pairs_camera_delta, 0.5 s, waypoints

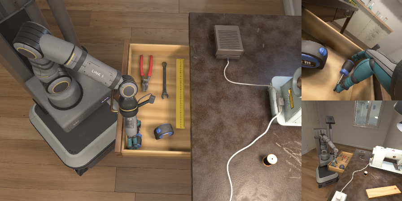R -51 128 1081, 17 41 90, -16 91 -38, 81, tips 12 -11 103, 18 89 104, 4 89 105. Camera 1087, 0 -38 -92

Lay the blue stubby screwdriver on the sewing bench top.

position x=+2 y=+5 z=+14 rotation rx=+0.0 ry=+0.1 rz=+0.0 thumb thumb_x=+0 thumb_y=+0 thumb_z=+0 index index_x=+0 index_y=+0 index_z=+0 middle middle_x=+0 middle_y=+0 middle_z=+0
